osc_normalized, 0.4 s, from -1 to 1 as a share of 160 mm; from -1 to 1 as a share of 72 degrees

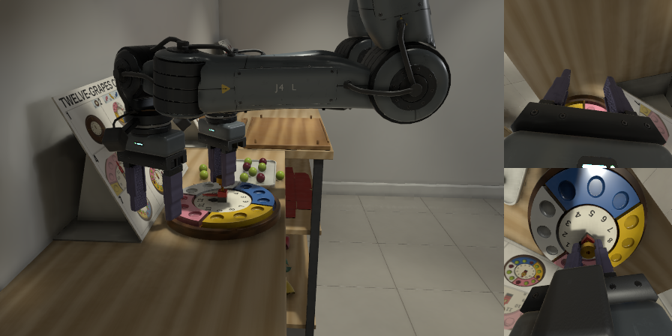R 290 5 83, 0 0 -100, -90 43 0, 26. L 299 251 122, 0 0 -100, 99 -16 0, 59. Base. Camera -49 791 403, 31 -89 -33, -94 -33 0

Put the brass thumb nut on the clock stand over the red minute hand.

[0.001, -0.003, -0.066, 0.000, 0.000, 0.000, 0.61, 0.000, 0.000, 0.000, 0.000, 0.000, 0.000, -0.26, 0.000, 0.000, 0.000]
